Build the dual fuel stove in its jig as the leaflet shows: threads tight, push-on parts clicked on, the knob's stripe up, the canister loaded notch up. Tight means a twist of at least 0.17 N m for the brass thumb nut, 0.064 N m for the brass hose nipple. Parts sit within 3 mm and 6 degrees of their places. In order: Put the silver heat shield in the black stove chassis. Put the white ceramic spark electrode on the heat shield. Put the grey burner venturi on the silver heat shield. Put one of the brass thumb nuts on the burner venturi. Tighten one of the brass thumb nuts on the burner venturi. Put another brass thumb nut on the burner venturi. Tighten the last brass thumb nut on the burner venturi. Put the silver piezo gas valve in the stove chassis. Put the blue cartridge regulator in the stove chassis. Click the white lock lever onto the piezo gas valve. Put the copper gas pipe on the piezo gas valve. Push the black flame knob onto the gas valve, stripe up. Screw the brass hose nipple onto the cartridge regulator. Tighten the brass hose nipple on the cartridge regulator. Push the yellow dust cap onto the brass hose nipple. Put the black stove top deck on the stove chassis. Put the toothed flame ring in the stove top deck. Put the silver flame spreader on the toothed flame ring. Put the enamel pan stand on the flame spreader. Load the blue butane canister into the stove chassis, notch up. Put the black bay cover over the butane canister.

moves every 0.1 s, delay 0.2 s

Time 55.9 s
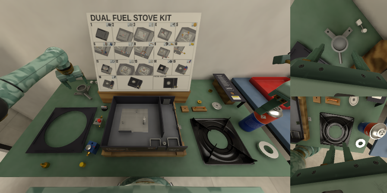C550 R605575297498600500593502536024e640535235 L398613367490598517586500550084e391558287 E500550

R506500499500501499500
hold
hold
L500503501
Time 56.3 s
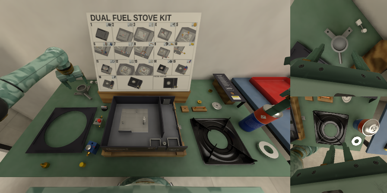C550 R609575297499600499594501534024e641534233 L398613367490598517586500550084e392558287 E500550

L499508503
L498515504
L499519505
L498520505
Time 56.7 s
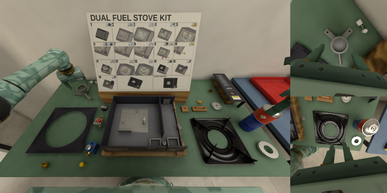C550 R609575297500600499594500534024e641534233 L397615368490598517586500550084e392558287 E500550

L498517504501500500500
L499512503
L499507501
L500503500
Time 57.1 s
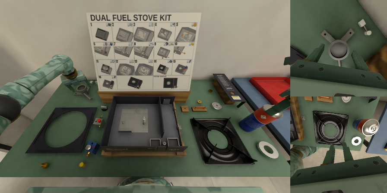C550 R609575297500600499594500534024e641534233 L397623370490598517586500550084e396561289 E500550

hold
hold
L500499500500500500460
L500499500500500500460
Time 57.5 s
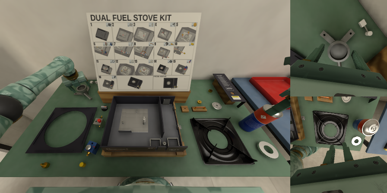C550 R609575297500600499594500534024e641534233 L397625371490598518586500550084e397562289 E500550

L500499500500500500460
L500500499500500500490
L500499499500500500490
L500499499500500500490
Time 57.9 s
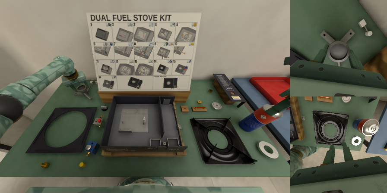C550 R609575297500600499594500534024e641534233 L397625371490598518586500550061e397562289 E500550

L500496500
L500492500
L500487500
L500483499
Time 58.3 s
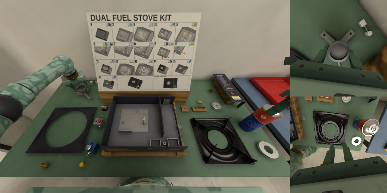C550 R609575297500600499594500534024e641534233 L397624371490598517586500550061e397562289 E500550

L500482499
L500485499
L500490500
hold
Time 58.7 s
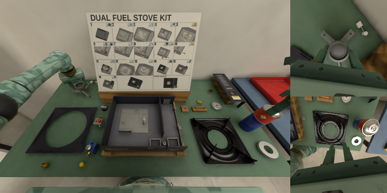C550 R609575297500600499594500534024e641534233 L397618371490598518586500550061e395560289 E500550

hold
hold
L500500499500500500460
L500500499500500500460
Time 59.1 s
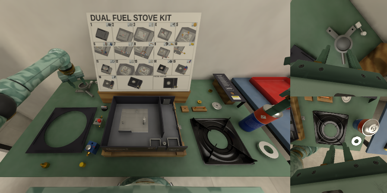C550 R609575297500600499594500534024e641534233 L397616371490598517586500550051e395559289 E500550

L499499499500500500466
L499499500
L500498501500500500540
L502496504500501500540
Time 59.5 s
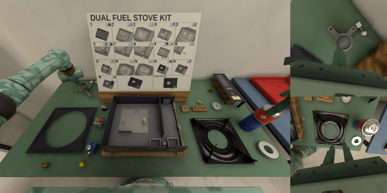C550 R609575297500600499594500534024e641534233 L396616370490598517586500550000e395559289 E500550

L502494506500502500540
L502493507500503500540
L501494506500503500538
L501496504
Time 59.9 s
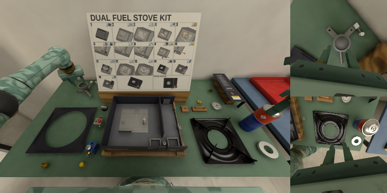C550 R609575297500600499594500534024e641534233 L397614372490598517587500549060e396558290 E500550

L500498501
hold
hold
L500503501
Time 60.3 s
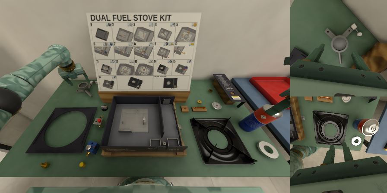C550 R609575297500600499594500534024e641534233 L397613374491598518588500547084e398557292 E500550

L499508503
L499515505
L498519505
L498520505
